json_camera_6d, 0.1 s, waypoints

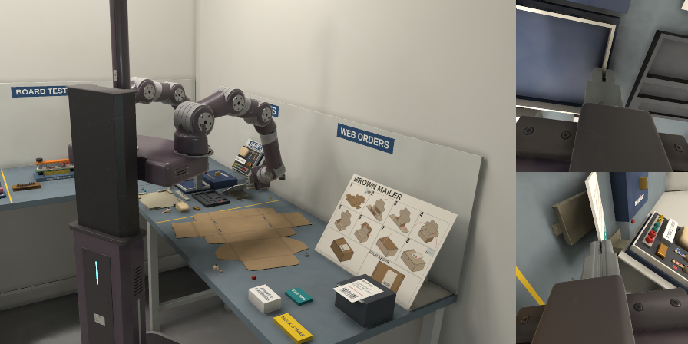R -35 48 2079, -47 25 85, -23 -96 16, 2. L -277 67 2174, -4 95 29, 53 27 -80, 2. Base. Camera 742, 4 -95 -29
{"right": {"position": [-0.035, 0.048, 2.079], "rotation": [-0.852, 0.122, -0.508, -0.233, -0.959, 0.160], "gripper": 0.002}, "left": {"position": [-0.277, 0.067, 2.174], "rotation": [0.848, -0.119, 0.516, 0.528, 0.272, -0.804], "gripper": 0.002}, "base": [0.000, 0.000, 0.000]}

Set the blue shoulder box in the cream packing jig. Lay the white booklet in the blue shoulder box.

{"right": {"position": [-0.034, 0.048, 2.079], "rotation": [-0.854, 0.123, -0.506, -0.234, -0.958, 0.163], "gripper": 0.000}, "left": {"position": [-0.277, 0.066, 2.173], "rotation": [0.852, -0.118, 0.510, 0.521, 0.273, -0.808], "gripper": 0.000}, "base": [0.001, 0.000, 0.000]}
